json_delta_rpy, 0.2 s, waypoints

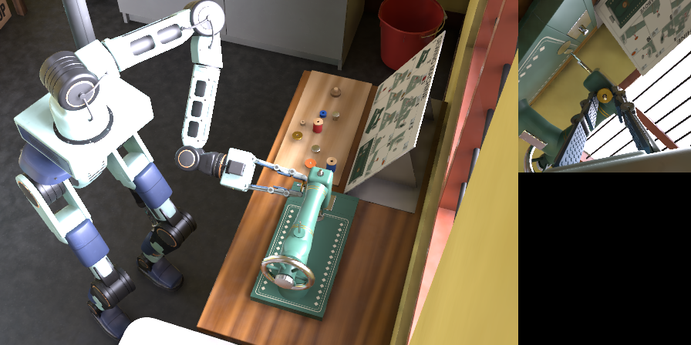R 522 237 139, 93 37 0, -32 80 50, 29. Base. Camera 1134 -585 1547, -40 45 -80, 76 65 -2

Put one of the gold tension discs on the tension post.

{"arm": {"position": {"x": 5.6, "y": 2.4, "z": 0.1}, "rotation": {"roll": -0.1, "pitch": -0.4, "yaw": -0.1}, "grip": 0.14}, "base": {"forward": -0.4, "left": 0.2, "turn_left": 0.0}}
